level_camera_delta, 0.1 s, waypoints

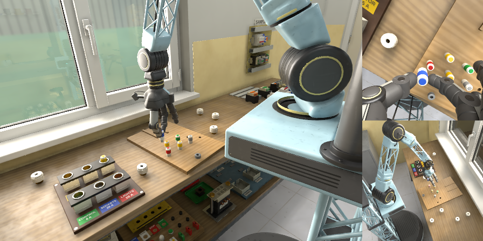R -101 392 779, 1 100 0, 30 0 95, 16, tips 0 -21 176, 30 95 176, 0 18 178, -30 101 174. Camera 544, -2 41 91, 100 5 0

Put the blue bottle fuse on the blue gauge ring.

R479500478500502500486t500507497i500500500m500487495r500499500
